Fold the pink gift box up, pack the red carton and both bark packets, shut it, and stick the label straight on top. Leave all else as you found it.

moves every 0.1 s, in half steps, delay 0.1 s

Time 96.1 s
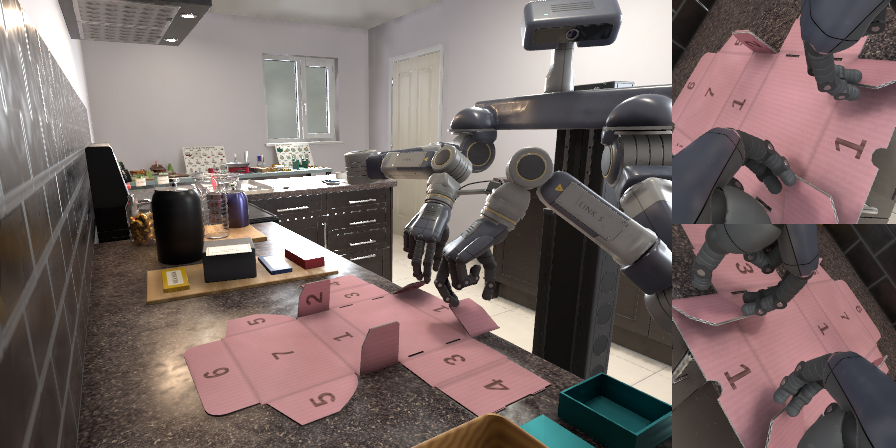C513 R547573462494600505442501419049t515514624i524579626m506576625r490540566l478539560e517525543 L554572426514599494599486494038t515480624i524428625m506426625r490460566l479461560e628563396

R521506485472510518500t500503500 L415504466506526501500t500501500m500501500
R522508483473510516500t500507499i500496499m500496499r500500499l500500499 L423508469506526501500t500492499i500505499m500504499r500500499l500500499
R522510483473510516500t500502500i500500499m500499500r500499500l501500500e511522455 L445518475503530502500t501483496i499509498m500509497r500500497l500500497
R522510483472510518500i500501500r500500501 L466526483501532503500t500498500i500499500m501500500r499500500l500500499
R521520482473510516500m500502500r500500501 L481532488499532502500i500496501m500497501r500500501l500500501
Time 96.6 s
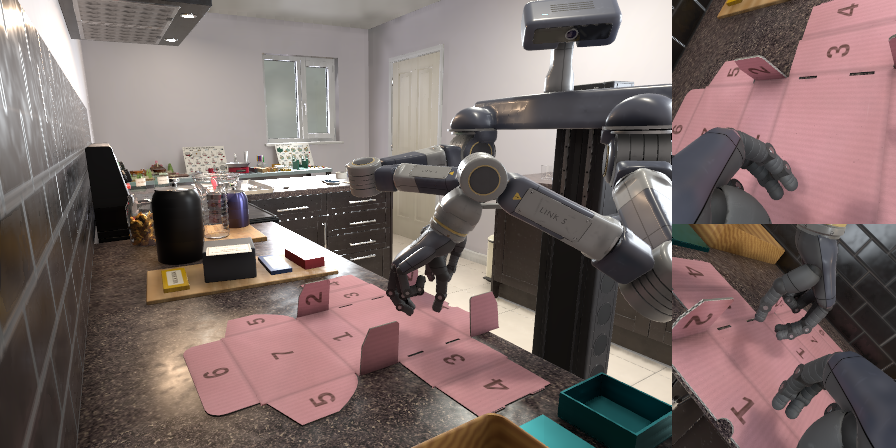C513 R552575455476595478436468430039t515520624i524574625m507574625r490540566l479539559e520533531 L532575418513599496593486465019t516469623i523436624m506435624r490460565l479461558e616555395

R515534483477510514500m500501500 L488534493499530502500t499508502
R506546490486506510500e514528478 L495536497500520500500
R494548494e507516497 L500534500
R482532491e498504511 L501522503
R474512489e492492516
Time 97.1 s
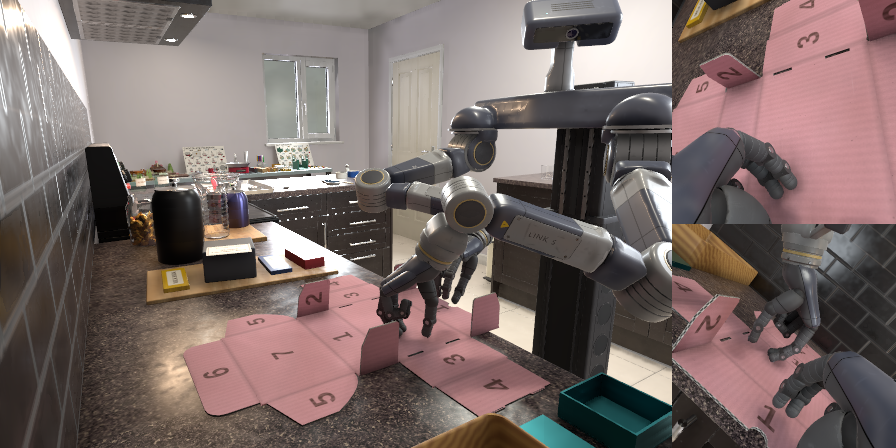C513 R553584451466588468436453439041t515519624i524575626m507575625r490540566l479539560e523539526 L529583416511599494585487449030t515476624i523432625m506431625r490460566l478461560e615557397

R480492490e493488512 L503512499i501498500
R490482494e493488507 Li501497501
R497478498e495490504 Li501496501m501498501
R497476498e496488502 Li501495501
R492476497501504498500e497488501 Lm501497501
